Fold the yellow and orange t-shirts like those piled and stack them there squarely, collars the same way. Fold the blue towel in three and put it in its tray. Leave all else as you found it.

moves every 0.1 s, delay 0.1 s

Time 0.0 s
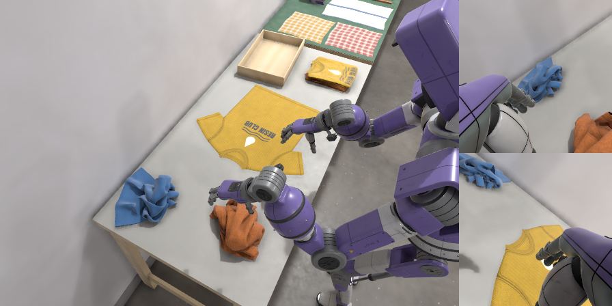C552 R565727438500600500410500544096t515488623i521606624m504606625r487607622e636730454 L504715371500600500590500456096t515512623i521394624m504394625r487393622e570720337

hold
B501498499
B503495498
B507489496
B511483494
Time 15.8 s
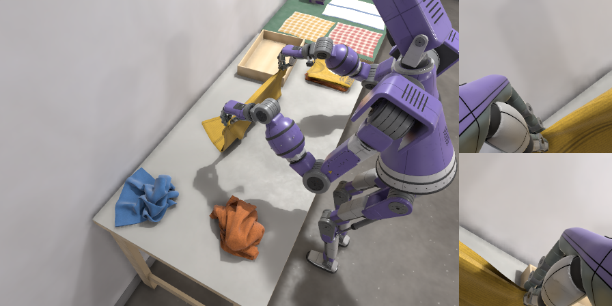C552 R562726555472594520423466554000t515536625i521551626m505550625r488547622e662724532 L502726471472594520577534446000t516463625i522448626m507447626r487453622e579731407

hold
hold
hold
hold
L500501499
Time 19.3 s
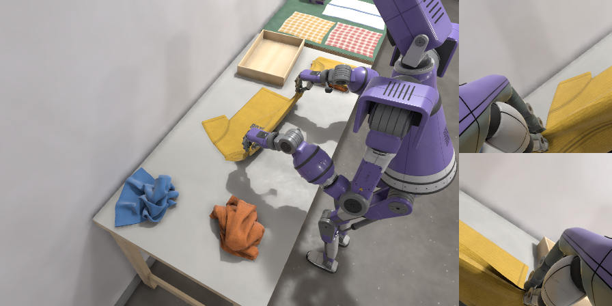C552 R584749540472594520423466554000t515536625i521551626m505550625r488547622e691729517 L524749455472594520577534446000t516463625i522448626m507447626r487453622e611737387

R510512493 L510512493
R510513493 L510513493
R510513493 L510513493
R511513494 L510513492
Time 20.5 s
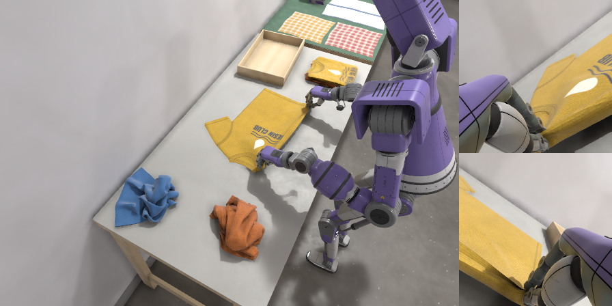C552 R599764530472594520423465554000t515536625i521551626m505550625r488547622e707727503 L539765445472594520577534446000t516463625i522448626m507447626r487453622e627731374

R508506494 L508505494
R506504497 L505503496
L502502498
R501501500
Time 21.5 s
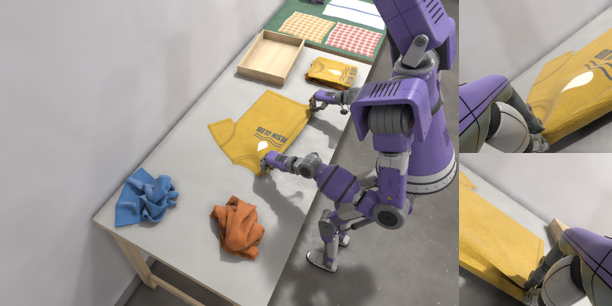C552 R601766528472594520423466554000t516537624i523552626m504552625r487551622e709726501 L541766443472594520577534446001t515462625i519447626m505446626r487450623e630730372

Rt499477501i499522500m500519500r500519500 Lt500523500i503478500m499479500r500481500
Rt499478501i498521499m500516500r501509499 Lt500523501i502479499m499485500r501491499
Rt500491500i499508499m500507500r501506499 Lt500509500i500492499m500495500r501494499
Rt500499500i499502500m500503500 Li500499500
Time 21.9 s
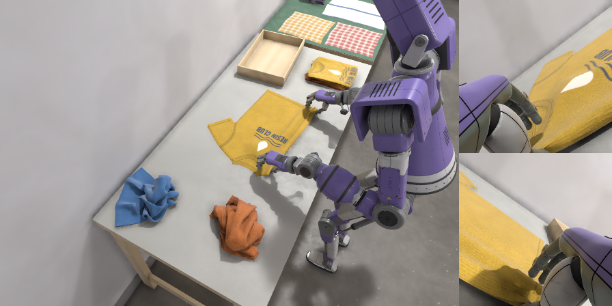C552 R601766528472594520423465554045t515516624i521577625m504576625r487573622e709726501 L541766443472594520577534446046t515484624i521422625m504423625r487427622e630730372

Lt500499500
hold
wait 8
R500499500 L500499500
R499494500499500499500 L500495500499500499500
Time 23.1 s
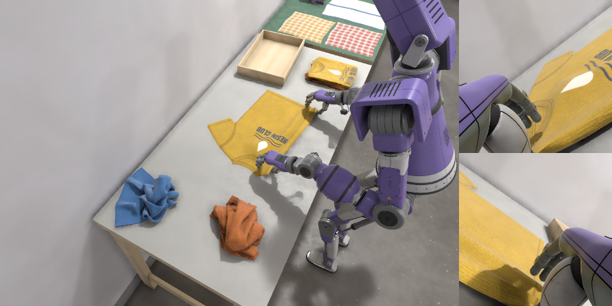C552 R601766528472594520423466554044t515517625i521576626m504576625r488576622e709726501 L541766443472594520577534446044t515483624i521424626m504423625r488424622e630730372

R499488499498500497500 L500489501498500497500
R498482499496500495500 L499482501497500495500
R498479500496500494500 L499478502496500494500
R495481503496500494500 L497480504496500494500
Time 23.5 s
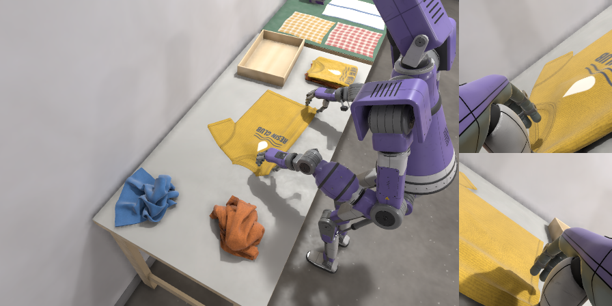C552 R601759528478596516422473556044t515517625i521576626m504576625r488576622e706726506 L541759444478596516579527444044t515483624i521424626m504423625r488424622e625731373

R493485504496500495500 L495485506496500495500
R495492503498500496500 L495492504
L498498501499500499500
hold
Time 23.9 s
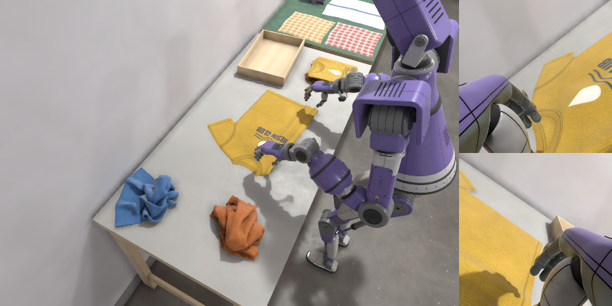C552 R599756529483598512420479557044t515517625i521576626m504576625r488576622e701727511 L540755445482598512580521444044t515483624i521424626m504423625r488424622e619733376

hold
R488496508498500499500e485502513 L489496508499500498500
R477493516497500497500 L477493516497500496500
R470493522497500495500 L469493521497500495500
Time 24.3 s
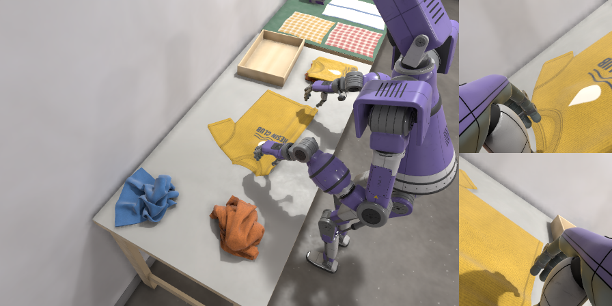C552 R596754531484598511420481557044t515517625i521576626m504576625r488576622e695728516 L537754447484598511580519443044t515483624i521424626m504423625r488424622e612735380

R469495522497500495500 L468495521497500495500
R471496520497500496500 L471496520497500496500
R473498519497500496500 L473498519497500497500
R475501518497500497500 L475501518498500497500
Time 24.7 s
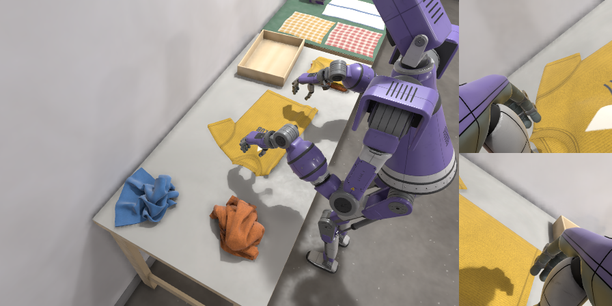C552 R582753541493600506419491558044t515517625i521576626m504576625r488576622e678730523 L523753457492600505581510443044t515483624i521424626m504423625r488424622e594736391

R475503517498500497500 L475503517498500497500
R475506517498500497500 L475505517498500497500
R476508516498500497500 L476508516498500497500
R478509515498500498500 L478509516498500498500
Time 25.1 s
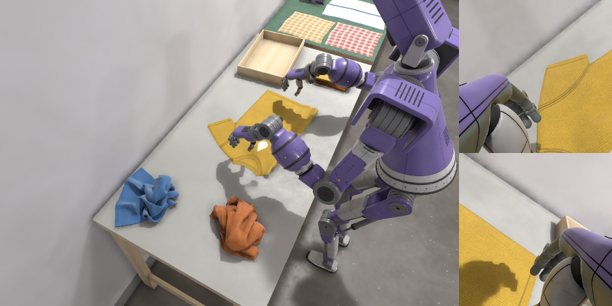C552 R573755547497600502419496558044t515517625i521576626m504576625r488576622e665728526 L513754463497600502582504442044t515483624i521424626m504423625r488424622e584733401

R481509514498500498500 L481509514499500498500
R486507511 L485507510499500498500
R490505507500500499500 L490506507
R495503503
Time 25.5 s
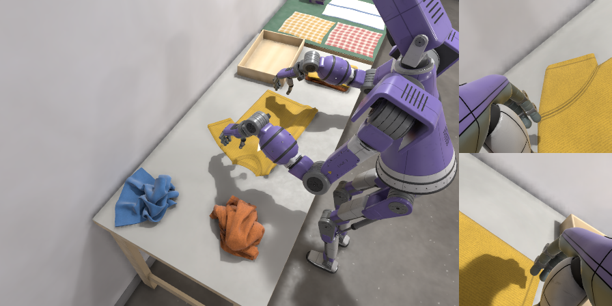C552 R566758553500600500418500558044t515517625i521576626m504576625r488576622e658727528 L506758469500600500582500442044t515483624i521424626m504423625r488424622e578731407

hold
L500499500
hold
R500501500
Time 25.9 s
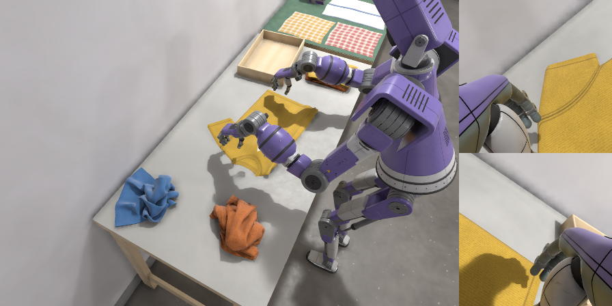C552 R565758553500600500418500558044t515517625i521576626m504576625r488576622e657727528 L506758469500600500582500442044t515483624i521424626m504423625r488424622e578731407

R500503500 L500503500
R500506500 L500506500
R500509500 L500509499
R500512499 L500512499
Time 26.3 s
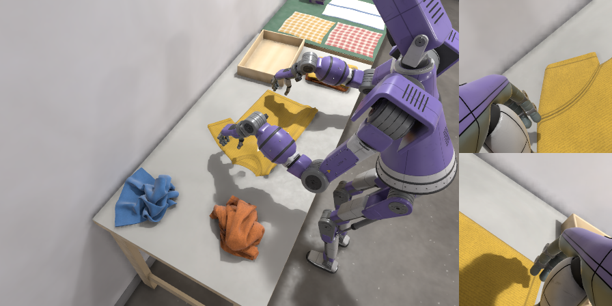C552 R565760553500600500418500558044t515517625i521576626m504576625r488576622e658727527 L505760469500600500582500442044t515483624i521424626m504423625r488424622e578731407

R500515499 L500515499
R501516499 L501516499
R501515499 L501516499
R500514499 L500514499
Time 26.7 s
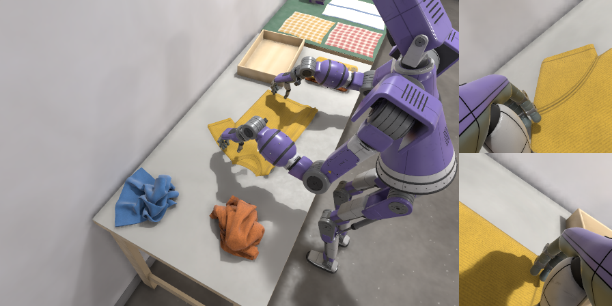C552 R565767553500600500418500558044t515517625i521576626m504576625r488576622e658728525 L506767469500600500582500442044t515483624i521424626m504423625r488424622e580732406

R500510499 L500510499
R500507500 L500507500
hold
hold
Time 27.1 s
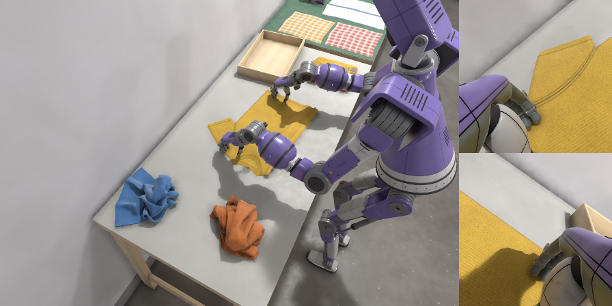C552 R565770552500600500418500558044t515517625i521576626m504576625r488576622e659729524 L505770469500600500582500442044t515483624i521424626m504424625r488424622e581732406

R500502500
hold
Rt500504500i500497500m500498501r500497500 Lt500497500i500503500m500503500r500503500
Rt500506500i500494500m500495500r500495500 Lt500495500i500506500m500505500r500505500
Rt500506500 Lr500505500
Rt500506500i500494500m500495500r500495500 Lt500495500i500506500m500505500r500505500
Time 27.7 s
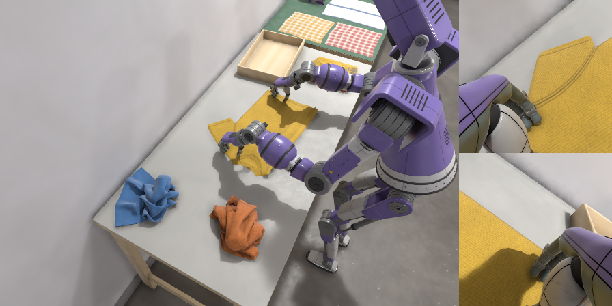C552 R565770552500600500418500558037t515520625i521572626m504573625r488573622e658729524 L505770469500600501582501442038t515480624i521428626m504427625r488427622e581732406

Rt500506500i500494500m500495500r500495500 Lt500496500i500506500m500505500r500505500
Ri500494500m500495500r500495500 Lt500496500i500506500m500505500r500505500
Rt500506500i500494500m500495500r500495500 Lt500496500i500506500m500505500r500505500
Rt500506500i500494500m500495500r500495500 Lt500495500i500506500m500505500r500505500
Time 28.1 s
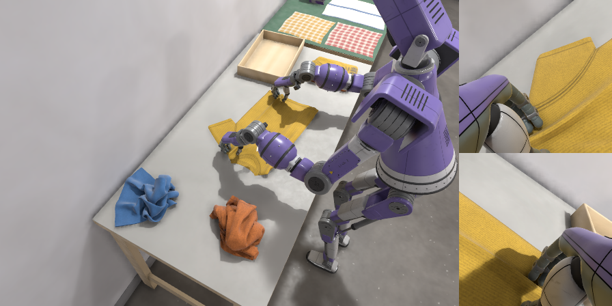C552 R565770552500600500418500558026t515525625i521566626m504567625r488567622e658729524 L505770469500600501582501442028t515476624i521434626m504433625r488433622e581732406

Rt500506499i500494499m500495500r500495500 Lt500495500i500507500m500505500r500505500
Rt500506499i500493499m500495500r500495500 Lt500495500i500507500m500505500r500505500
Rt500506500i500494500m500495500r500495500 Lt500495500i500507500m500505500r500505500
Rt500504500m500495500r500495500 Lt500495500i500507499m500505500r500505500
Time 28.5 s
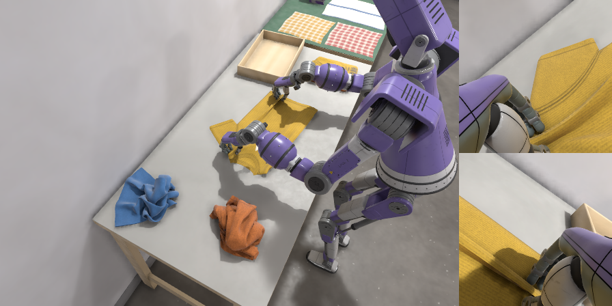C552 R565770552500600500418500558013t515532624i521558625m504561625r488561622e658729524 L505770469500600501582501442016t515471625i521442626m504439625r488440622e581732406

Rt500504500i500495500m500495500r500495500 Lt500494500i500507499m500505500r500505500
Rt500506500i500494500m500495500r500495500 Lt500494500i500506499m500505500r500505500
Ri500494500m500495500r500495500 Lt500494499i500505499m500505500r500505500
Rt500506500i500493499m500495500r500495500 Lt500493499i500505499m500505500r500505500
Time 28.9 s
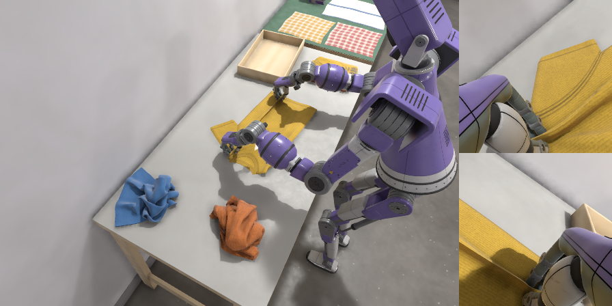C552 R565770552500600500418500558003t515536625i521553626m504555625r488555622e658729524 L506770469500600500582500442004t515466625i521449626m504445625r488446622e581732406

Rt500508499m500495500r500495500 Lt500497499m500505500r500505500
Rt500503499m500494500r500495500 Lm500506500r500505500
Rt501513496i499492497m500497498 Lt500489497i499506498m500503499
Rt503531487i498483492m501492495 Lt502471489i498515494m501507496
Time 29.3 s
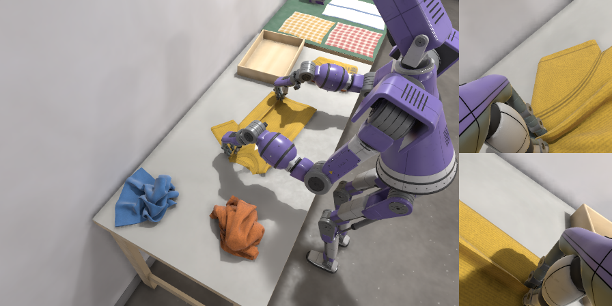C552 R565770552500600500418500558001t515535626i521551626m504551627r488548622e658729524 L505770469500600500582500442002t516467625i522450625m504450626r488452622e581732406

Rt506546475i497475487m501488492 Lt505456478i497523488m501511493
Rt507550470i497472484m501486491 Lt507452472i498527485m501513492
Rm500486492
Li498528484
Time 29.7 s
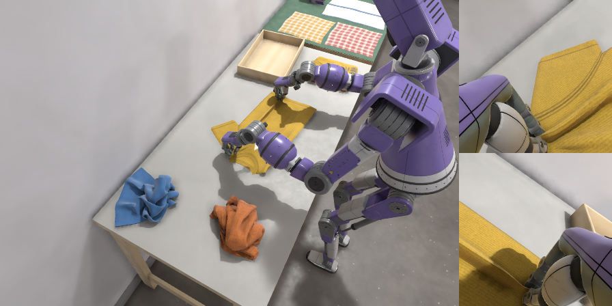C552 R565770552500600500418500558000t516537625i521551626m507551626r488547622e658729524 L505770469500600500582500442000t515464625i520450626m505450625r488453622e581732406

hold
hold
Ri496469483
Rt506547471
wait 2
R501500500 L500500500
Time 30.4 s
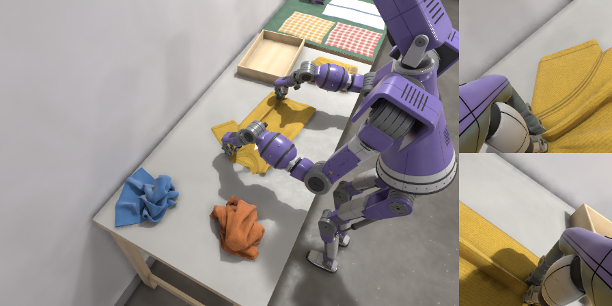C552 R565770552500600500418500558000t516539625i522552626m502547624r488547622e658729524 L505770469500600500582500442000t516464625i521449626m504450625r488453622e581732406

R501496500t506547471 L500496499499500499500
R501491500499500499500 L500491499
R501486501499500499500 L500486499499500499500
R502483500499500498500 L501483498499500498500
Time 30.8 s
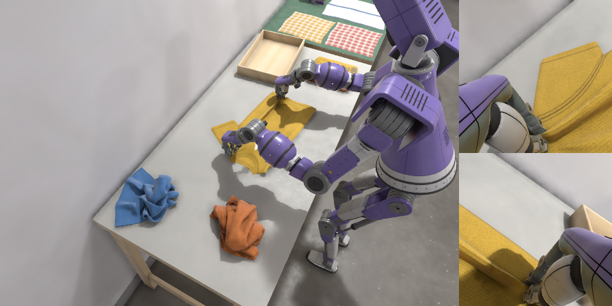C552 R565767552501600499418501558000t516539625i522553626m502547624r488547622e658728525 L506767468501600499582499442000t516464625i521449626m504451625r488453622e580732406

R503482499499500498500 L502482498499500498500
R503482499498500498500 L502482497499500498500
R503482499498500498500e498494508 L503483497498500498500
R504482497498500497500 L504482497498500497500
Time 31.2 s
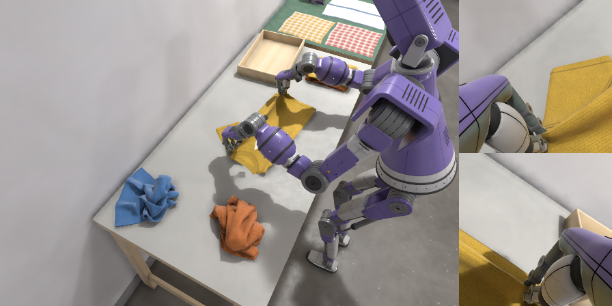C552 R567759552504600497419505558000t516539625i522553626m502547624r488547622e657727528 L507759467504600497582495442000t516464625i521449626m504451625r488453622e577730406

R506483496498500497500 L505482496498500497500
R506483496498500497500 L506483495498500497500
R506483496498500497500 L506483496498500497500
R507484495498500497500 L507484496497500497500
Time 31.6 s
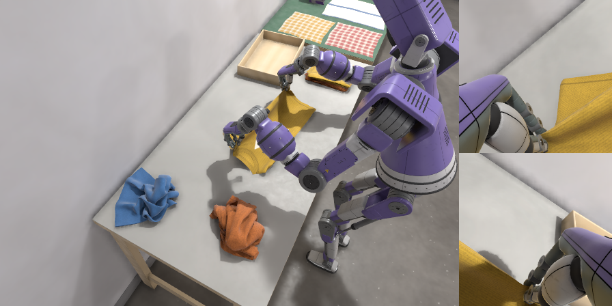C552 R569751550508600494419510558000t516539625i522553626m502547624r488547622e656725530 L509751465508600495581491443000t516464625i521449626m504451625r488453622e575729406

R508485495498500496500 L507485495497500496500
R508485494497500496500 L508485494498500496500
R508484494497500497500 L509484493498500496500
R510485494498500497500 L510485493497500497500
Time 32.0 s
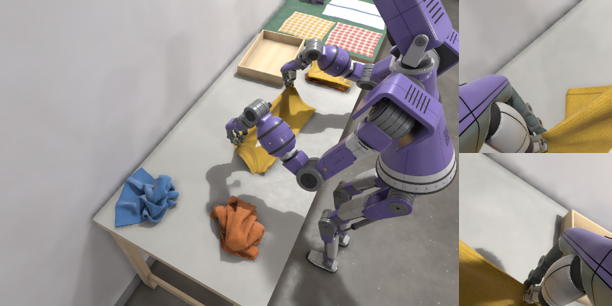C552 R573744547512599491420516557000t516539625i522553626m502547624r488547622e655723532 L513744462513599491581484443000t516464625i521449626m504451625r488453622e573728406

R510487493498500496500 L510486493497500497500
R510487492497500496500 L510487493498500496500
R511487492497500496500 L510487492498500496500
R511488492498500497500 L511488492498500497500
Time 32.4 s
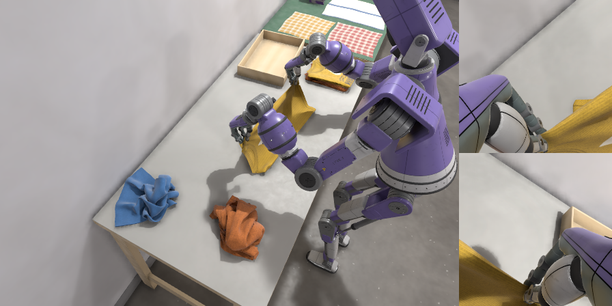C552 R579738543518597487421522557000t516539625i522553626m502547624r488547622e654722533 L518738458518598487580478444000t516464625i521449626m504451625r488453622e571727406

R512488492498500497500 L512489492498500497500
R512489492498500497500e502494508 L512489492498501496500
R512490493498500497500e505490513 L511489492498501497500e495496496
R512490492498500497500e506489514 L512490492498500497500e490492484
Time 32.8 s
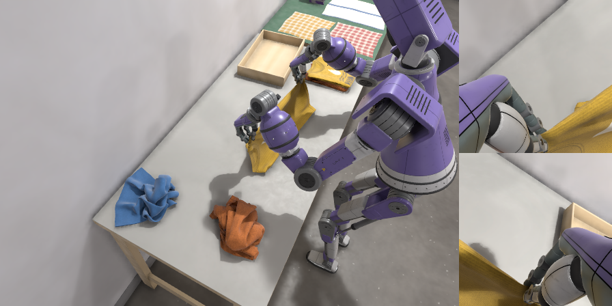C552 R583733540521597485421526556000t516539625i522553626m502547624r488547622e656720536 L523733455521597485579474444000t516464625i521449626m504451625r488453622e570726405

R513490491498500497500e506489514 L513490491498500497500e484486473
R513491491498500497500e507489513 L513491490498500497500e482483469
R513492490498500497500e507489513 L513491490498500497500e484482471
R513492491498500497500e507489512 L513493491498500497500e488484476
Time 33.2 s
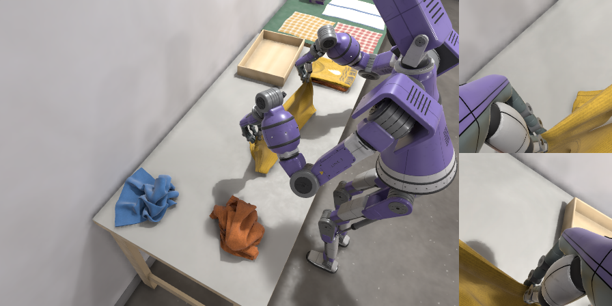C552 R589729536525595482423531556000t516540625i522553626m502547624r488547622e659715542 L529729451525595482578469445000t516464625i521449626m504451625r488453622e563719393

R512493492498500498500e507489512 L512494492498500497500e491486481
R509495494498500498500e506490510 L509495493e494490486
R506497496e504493507 L506497495500500498500e496493490
Re502496503 Le498496495
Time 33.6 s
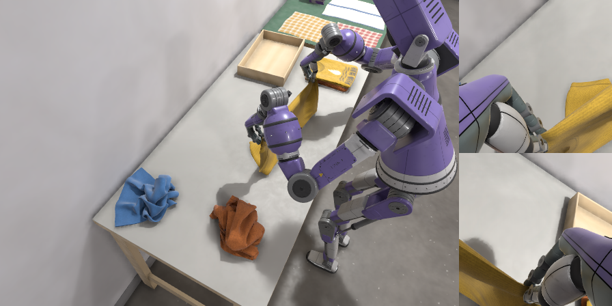C552 R593727533527594480423534555000t516540625i522553626m502547624r488547622e661711546 L533727448527594480577466445000t516464625i521449626m504451625r488453622e560715386

R501500500
hold
L500500500
hold
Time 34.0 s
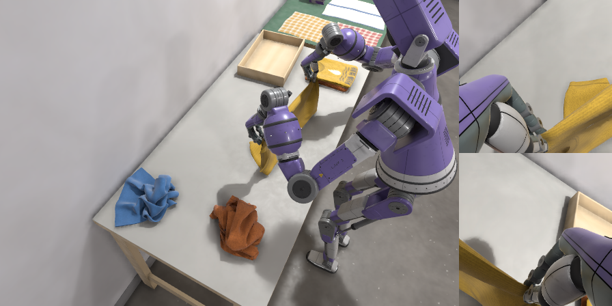C552 R593727533528594480423534555000t516540625i522553626m502547624r488547622e662711546 L533727448528594480576466445000t516464625i521449626m504451625r488453622e560715386

hold
hold
hold
hold
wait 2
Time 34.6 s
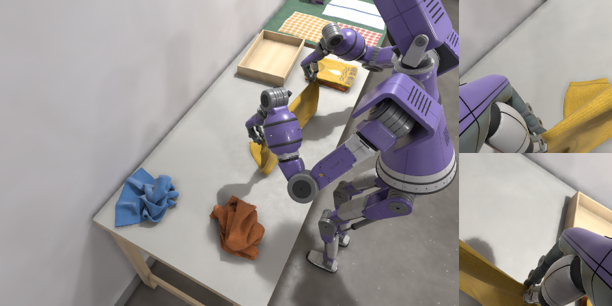C552 R593727533528594480423534555000t516540625i522553626m502547624r488547622e662711546 L533727448528594480576466445000t516464625i521449626m504451625r488453622e560715386

hold
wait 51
R504500497 L504500497e500498495
R508500494e508496504 L508500494e500496489
R513500491e513491508 L513500491e501493483
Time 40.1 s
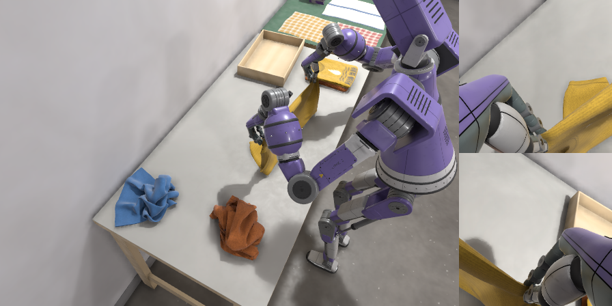C552 R595727532528594480424534555000t516540625i522553626m502547624r488547622e663711547 L535727447528594480577466445000t516464625i521449626m504451625r488453622e560714384

R515500490e515489509 L515500489e501491479
R514500490e513491507 L514501490e502491481
R511501492e510492505 L511501492e502492484
R505502496e506493504 L505502496e500493490
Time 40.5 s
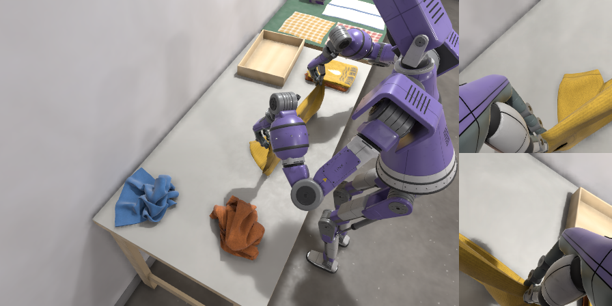C552 R601727527527594480423534555000t516540625i522553626m502547624r488547622e669707550 L541727443528594480577466445000t516464625i521449626m504451625r488453622e561710375

R500504500e503494505 L500504500e497494494
R493506505e500492506 L493506505e494492498
R488509509e498490506 L488508508e492490500
R486509511e496490506 L485509510e492490502
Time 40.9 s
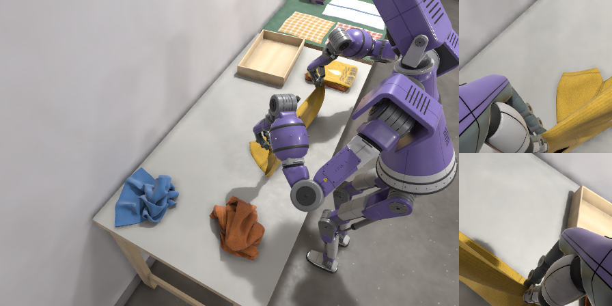C552 R598730529528594480424534555000t516540625i522553626m502547624r488547622e669703552 L539730444528594480576466445000t516464625i521449626m504451625r488453622e559707374

R486510510e495495503 L485510510e493496506
R486508510 L486508509
R486507510 L487507509
R486506509 L487507510
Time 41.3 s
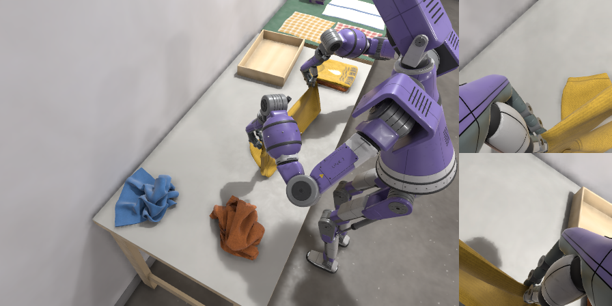C552 R592734534528594480424534555000t516540625i522553626m502547624r488547622e666702553 L532734449528594480576465445000t516464625i521449626m504451625r488453622e557706377

R487506509 L487507509
R488507509500500500500 L487507509
R488509508 L488508508
R489510508 L489510508
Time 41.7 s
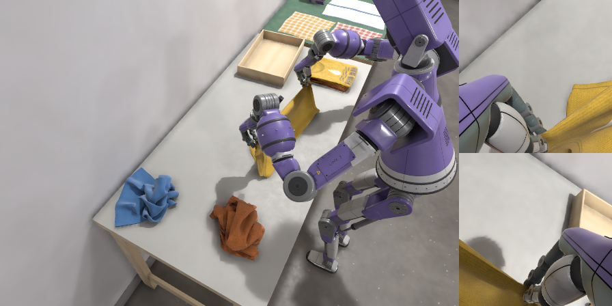C552 R587737537528594480424535554000t516540625i522553626m502547624r488547622e663703552 L527737453528594480576465445000t516464625i521449626m504451625r488453622e556708382

R489511508 L489510508
R489512508 L489511508
R489512508 L489513507
R490512507 L490513507
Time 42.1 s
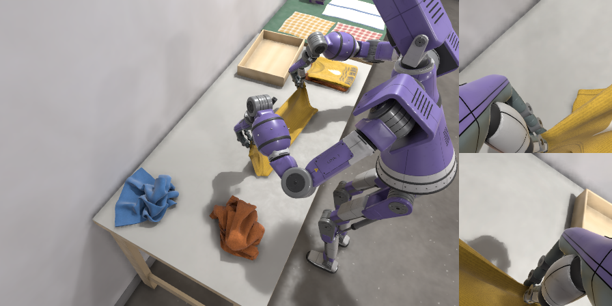C552 R582742541528594480424535554000t516540625i522553626m502547624r488547622e660705551 L522742456528594480576465445000t516464625i521449626m504451625r488453622e555709386

R491512506 L490512507
R491513507 L491513507
R491514507 L491514506
R491514506 L491514506
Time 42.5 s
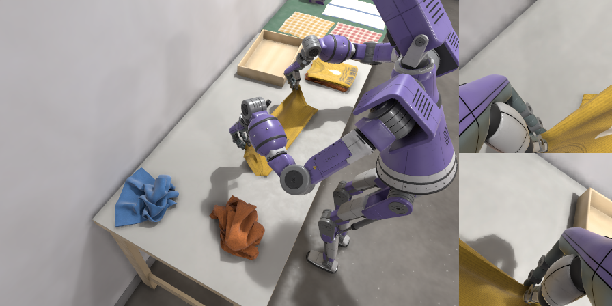C552 R578748544528594480424535554000t516540625i522553626m502547624r488547622e657706549 L518748459528594480576466445000t516464625i521449626m504451625r488453622e555710389

R491513506 L491513506
R491514506e494507493 L491514506
R491514506 L492514506
R492514506 L492514506e503506511
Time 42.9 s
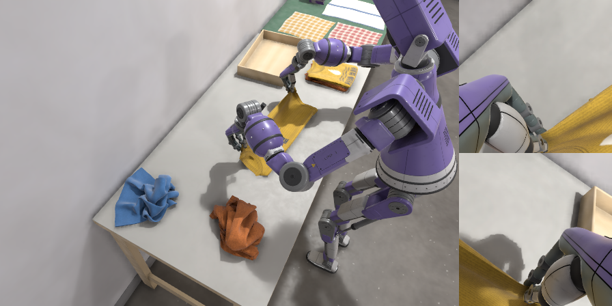C552 R574754546528594480424535554000t516540625i522553626m502547624r488547622e654709547 L514754462528594480576465445000t516464625i521449626m504451625r488453622e555711393

R492513506 L491513506
R492513506 L491513506
R491513506 L491513506
R490513507 L490513507
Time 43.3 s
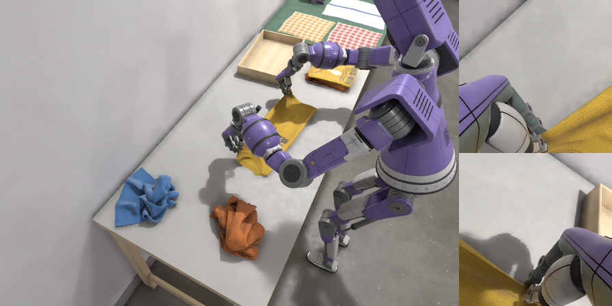C552 R570760549528594480424535554000t516540625i522553626m502547624r488547622e651710545 L510760464528594480576466445000t516464625i521449626m504451625r488453622e556713398

R490512507 L490512507
R490511507 L491511507
R491509506 L491509506
R493506504 L493506504
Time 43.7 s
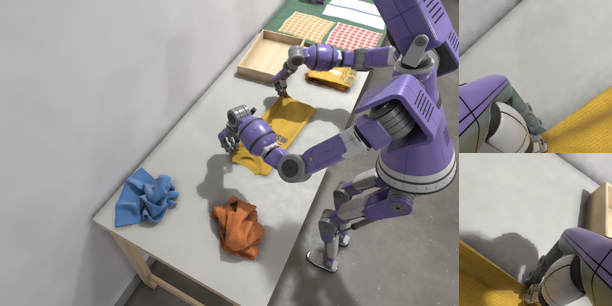C552 R566764552528594480424535554000t516540625i522553626m502547624r488547622e647710543 L506764467528594480576465445000t516464625i521449626m504451625r488453622e555713403

R496505504 L495504503
R498502502 L498502502
hold
L500500500
